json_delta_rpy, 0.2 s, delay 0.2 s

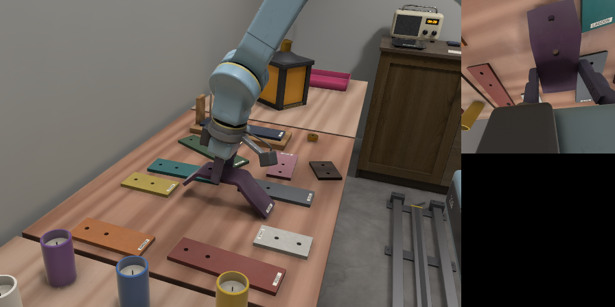R 598 27 73, 17 -1 -99, -4 -100 0, 56. Base. Camera 359 673 459, 28 -85 -44, -94 -34 5

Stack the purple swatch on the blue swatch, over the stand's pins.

{"arm": {"position": {"x": 7.0, "y": -25.7, "z": 34.3}, "rotation": {"roll": 0.0, "pitch": -0.1, "yaw": 0.2}, "grip": 0.72}}
